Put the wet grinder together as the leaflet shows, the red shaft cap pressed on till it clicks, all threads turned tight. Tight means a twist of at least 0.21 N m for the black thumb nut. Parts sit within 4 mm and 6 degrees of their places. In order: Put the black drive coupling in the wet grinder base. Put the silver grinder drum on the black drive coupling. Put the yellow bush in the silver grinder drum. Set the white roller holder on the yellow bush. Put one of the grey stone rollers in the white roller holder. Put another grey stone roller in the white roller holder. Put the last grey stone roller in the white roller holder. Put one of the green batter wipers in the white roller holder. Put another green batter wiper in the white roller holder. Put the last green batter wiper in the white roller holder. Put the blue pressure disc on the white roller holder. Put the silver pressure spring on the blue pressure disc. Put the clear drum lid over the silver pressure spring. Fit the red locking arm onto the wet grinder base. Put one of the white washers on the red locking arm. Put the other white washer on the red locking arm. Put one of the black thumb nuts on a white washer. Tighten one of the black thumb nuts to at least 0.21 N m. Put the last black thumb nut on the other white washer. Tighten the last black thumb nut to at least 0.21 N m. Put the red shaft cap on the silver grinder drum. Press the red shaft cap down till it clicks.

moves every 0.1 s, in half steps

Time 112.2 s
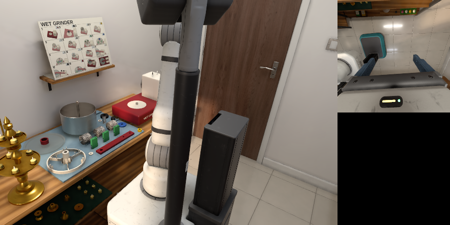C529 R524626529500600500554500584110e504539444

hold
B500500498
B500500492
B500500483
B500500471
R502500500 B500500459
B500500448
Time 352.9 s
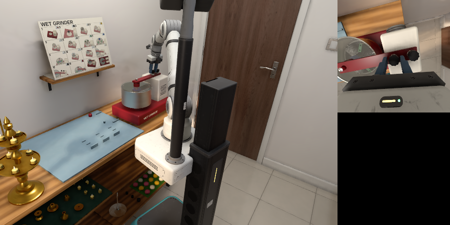C529 R479645666490599511567499574036e505556573

R502500498476488476500
R500500500481474480500
R500500500492448490500
R500500500498426498500
R500498498500420500500
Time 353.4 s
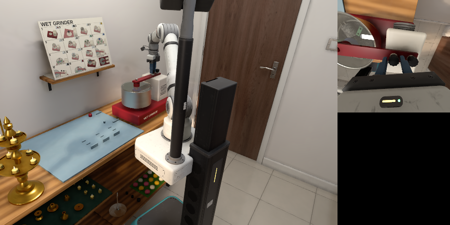C529 R479645666500600500533500594036e501562580

R500500500500420500500
R500500500500420500500
R500500500500436500500
R500498500500466500500
R500500500
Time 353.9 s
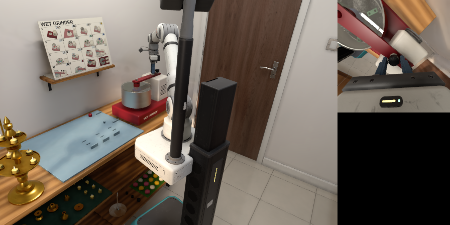C529 R479645666500600499484501599036e501562580

hold
R500500498500500500480
hold
R500500500
hold
hold
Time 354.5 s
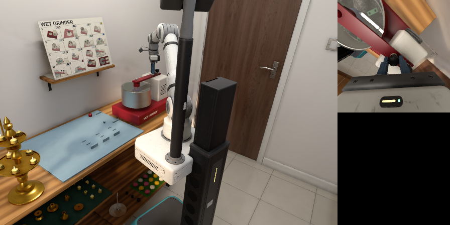C529 R479645666500600499483501599029e501562580

hold
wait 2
R500500500500546500500
R500500500500590500500
R500500500500614500500
R500500500500614500500
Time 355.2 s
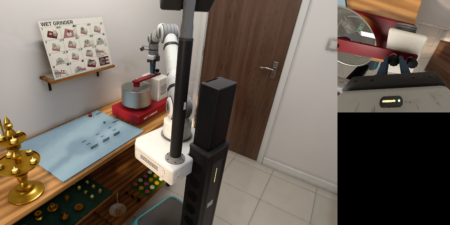C529 R479645666500600499541500591029e501562580

R500500500500614500500
R500500500500614500500
R500500498500616500500
R500500498500616500500
R500500498500616500500
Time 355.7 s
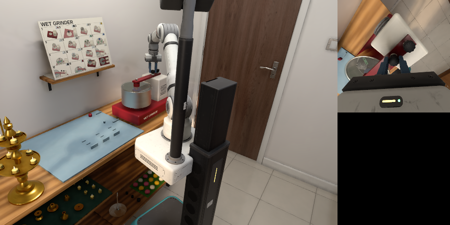C529 R479645666500600500599500515029e501562580

R500500498500614500500
R500500498500614500500
R500500498500616500500
R500500498500616500500
R500500498498616500500
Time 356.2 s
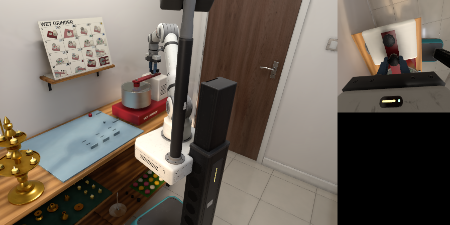C529 R479645666500600500566500425029e501562579

R500500498498614500500
R500500500500614500500
R500500500500614500500
R500500500500616500500
R500500500500616500500
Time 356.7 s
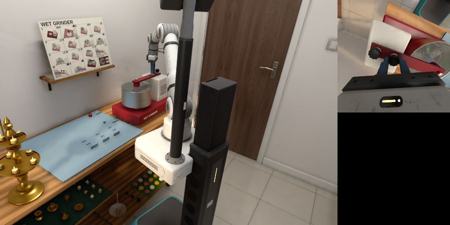C529 R479645666501600500473500404029e501562579

R500500500500616502500
R500500500500616502500
R500500500500608500500
R500500500500570500500
R500500500500530500500
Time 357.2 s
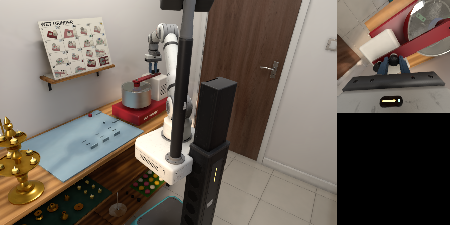C529 R479645666501600500412500453029e501562580

hold
hold
R500500500500500502510
R500500500500500500507
hold
hold
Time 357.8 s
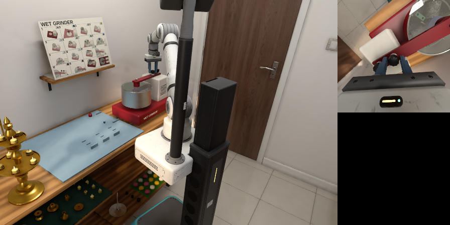C529 R479646666501600500411501454036e501562580

R500500500500492502500
R500500500500454502500
R500500500500410500500
R500500498500386500500
R500498498500380500500
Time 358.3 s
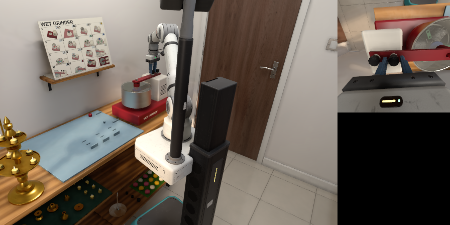C529 R479646666500600500454500411036e501562580

R500498500500380500500
R500500500500380500500
R500500500500380500500
R500500500500380500500
R500498500500382500500
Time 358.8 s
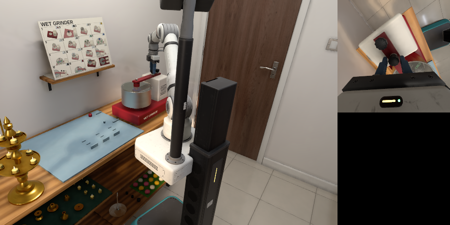C529 R479645666500600500553500415036e501562580

R500500500500382500500
R500500500500380500500
R500500500500380500500
R500500500500380500500
R500500500500380500500
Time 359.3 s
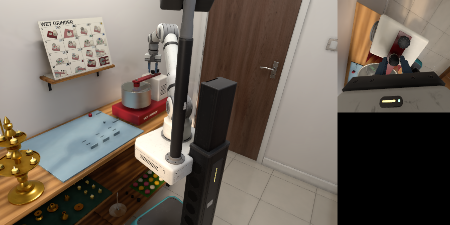C529 R479646666500600500600500502036e501562580

R502500498500380500500
R502500498500380500500
R500498500500380500500
R500498500500380500500
R500500500500380500500
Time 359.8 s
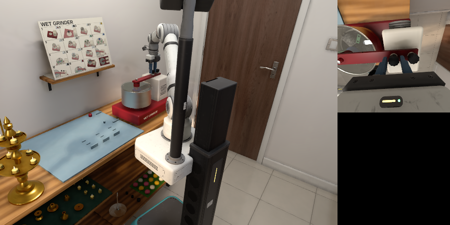C529 R479645666500600499548501587036e501562580

R500500500500380500500
R500500500502380500500
R500500500502382500500
R500500498500382500500
R500498500500380500500
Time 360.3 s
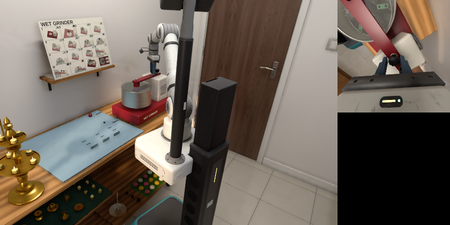C529 R479646666500600499450501586036e501562580

R500500500500380500500
R500500500500380500500
R500500500500380500500
R500500500500388500500
R500500500500426500500
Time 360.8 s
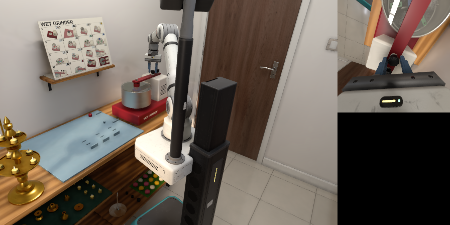C529 R479646666500600499400500505036e501562580

hold
hold
R500500500500500500480
hold
hold
hold
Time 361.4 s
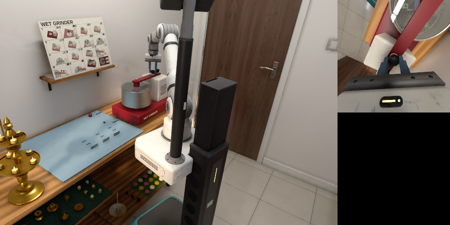C529 R479646666500600499400500498028e501562580

hold
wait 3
R500498498500546500500
R500500498500592500500
R500500500500618500500
R500500500500620500500
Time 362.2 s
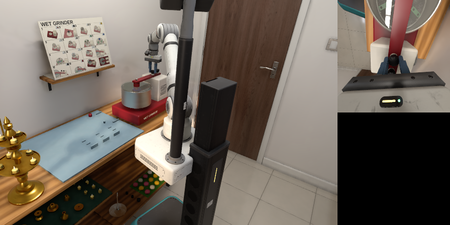C529 R479646666500600499412501547028e501562580

R500500500500620500500
R500500500500620500500
R500500500500620500500
R500500500500620500500
R500500500500620500500
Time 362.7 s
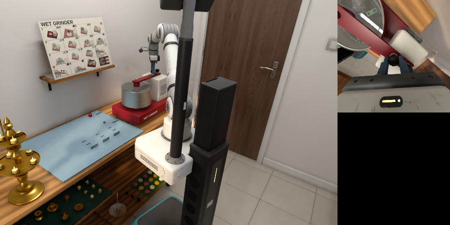C529 R479646666500600499495501600028e501562580

R500500500500620500500
R500500500500620500500
R500500500500620500500
R500500500500620500500
R500500500500618500500
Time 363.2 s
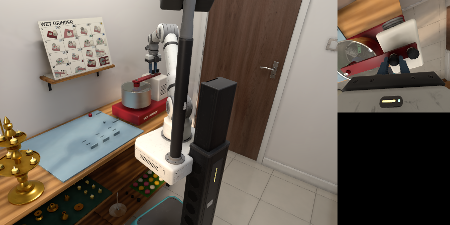C529 R479646666500600500584500555028e501562580

R500500500500618500500
R500500500500620500500
R500500500500620500500
R500500500500620500500
R500500500500620500500
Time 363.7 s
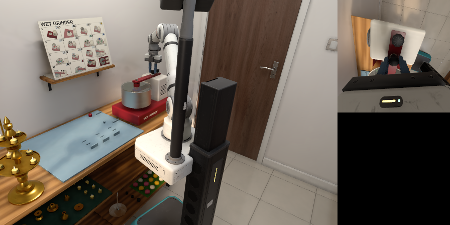C529 R479646666500600500590500456028e501562580

R500500500500620500500
R500500500500620500500
R500500500500620500500
R500500500500620500500
R500500500500620500500
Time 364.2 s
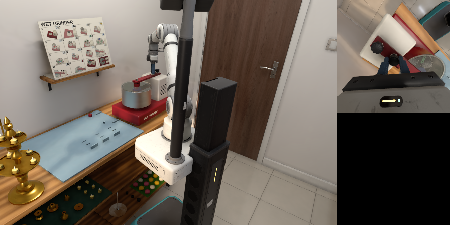C529 R479646666501600500508500400028e501562580

R500500500500620500500
R500500500500620500500
R500500500500620500500
R500500500500612500500
R500500500500574500500
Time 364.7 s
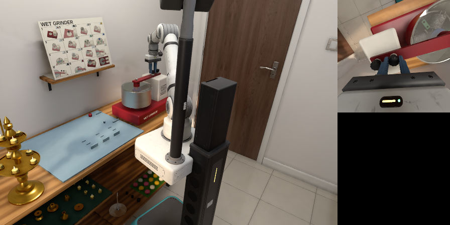C529 R479646666501600499419500441028e501562580

hold
hold
hold
R500500498500500500510
R500500498500500500508
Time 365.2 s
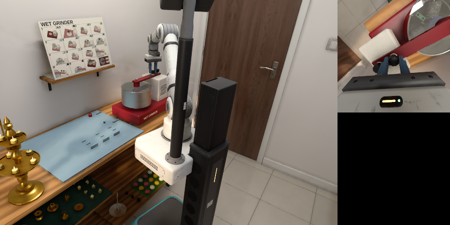C529 R479646666501600499412500453032e501562580

hold
R500498500
R500498500500476500500
R500498500500432500500
R500500500500396500500
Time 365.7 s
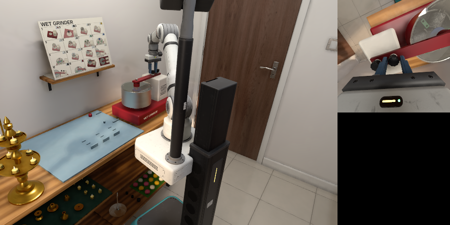C529 R479646666501600499429500429036e501562580

R500500500500382500500
R500500500500380500500
R500500500500380500500
R500500500500380500500
R500500500500380500500
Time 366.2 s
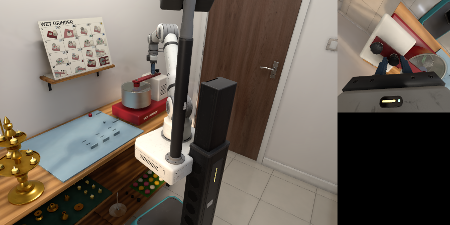C529 R479646666501600500525500403036e501562580

R500498500500380500500
R502498500500382500500
R502500500498382500500
R500500500498380500500
R500500500500380500500
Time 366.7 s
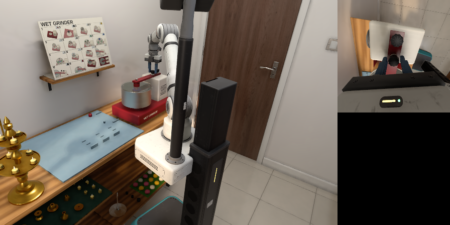C529 R479646666500600499596499472036e501562580

R500500498500380500500
R500500498500380500500
R500500500500380500500
R500500500500380500500
R500498500500382500500
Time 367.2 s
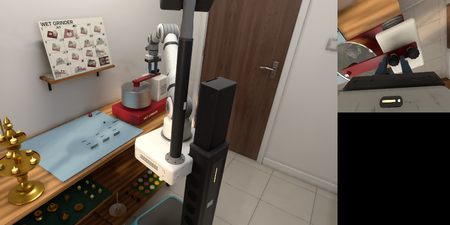C529 R479646666500600500573500569036e501562580

R500498500500382500500
R500500500500380500500
R500500500500380500500
R500500500500380500500
R500500500500380500500
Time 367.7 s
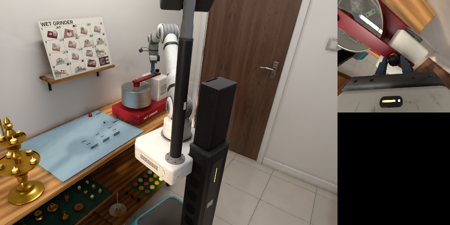C529 R479646666500600499478501598036e501562580

R500500498500380500500
R500498500500380500500
R500498500500382500500
R500500500500382500500
R500500500500380500500
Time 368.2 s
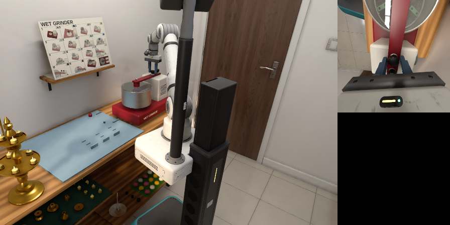C529 R479646666501600499405501531036e501562580

R500500500502404500500
R500500500500448500500
hold
hold
R500500500500502500480
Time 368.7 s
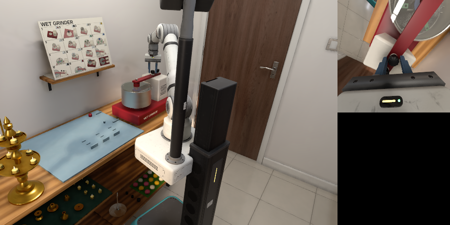C529 R479646666501600499400501498036e501562580

hold
hold
hold
hold
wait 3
R500500500502546500500
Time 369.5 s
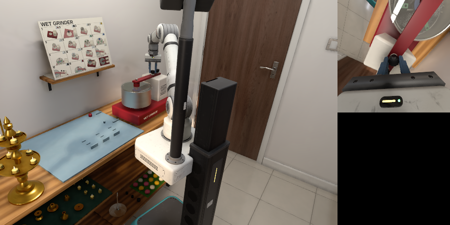C529 R479646666501600499400501501029e501562580

R500500500502592500500
R500500500500618500500
R500500500500618502500
R500500500500620500500
R500500500500620500500
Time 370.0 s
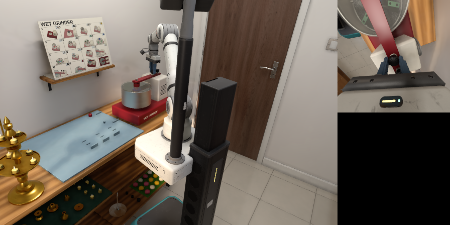C529 R479646666501600500447501585029e501562580

R500500500500620500500
R500500500500618500500
R500500500500620500500
R500500500500620500500
R500500500500620500500
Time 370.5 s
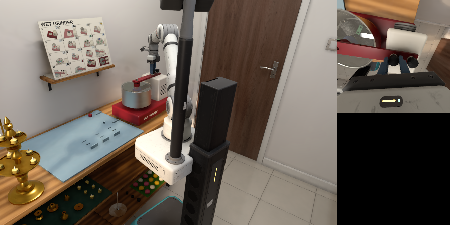C529 R479646666500600499545500589029e501562580

R500500500500620500500
R500500500500620500500
R500500500500620500500
R500500500500618500500
R500500500500618500500
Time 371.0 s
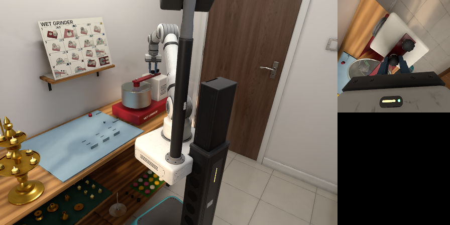C529 R479646666500600499600500507029e501562580

R500500500500620500500
R500500500500620500500
R500500500500620500500
R500500500500620500500
R500500500500620500500
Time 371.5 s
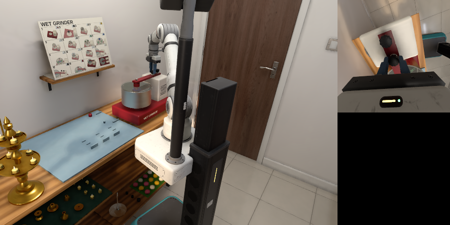C529 R479646666500600500556500417029e501562580

R500500500500620500500
R500500500500620500500
R500500500500620500500
R500500500500618500500
R500500500500618500500
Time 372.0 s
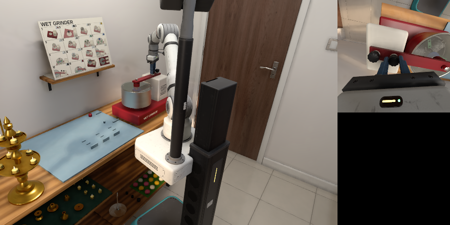C529 R479646666500600500458500409029e501562580

R500500500500620500500
R500500500500612500500
R500500500500574500500
hold
hold
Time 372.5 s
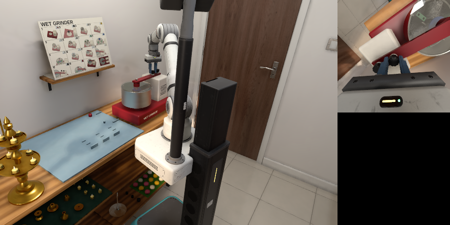C529 R479646666501600500412501452029e501562580

hold
R500500500500500502510
R500500500500500502508
hold
R500500500498500500500
R500500498498476500500
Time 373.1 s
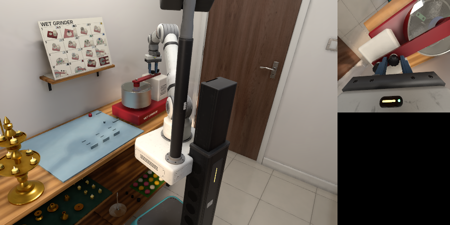C529 R479646666500600499412500452037e501562580

R500500500500432500500
R500500500500396500500
R500498500500382500500
R500500500500380500500
R500500500500380500500
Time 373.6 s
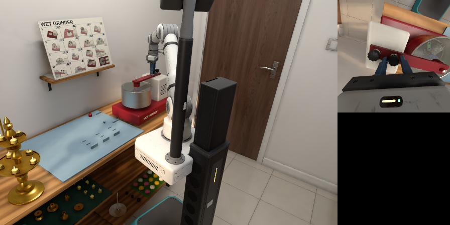C529 R479646666500600499484500401037e501562580

R500500498500382500500
R500498498500382500500
R500498500500380500500
R500500500500380500500
R500500500500380500500
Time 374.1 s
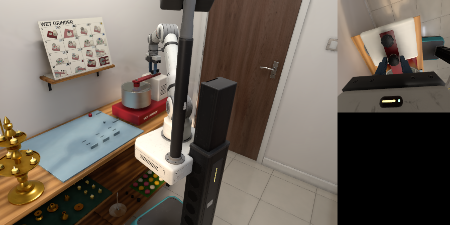C529 R479646666500600500577499436037e501562580

R500500500500380500500
R500498500500380500500
R500500500500382500500
R500500500500382500500
R502500500500380500500
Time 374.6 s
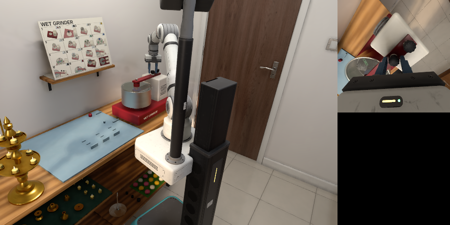C529 R479646666500600500594500533037e501562580

R502500500500380500500
R500500498500380500500
R500500498500382500500
R500498500500382500500
R500498500500380500500
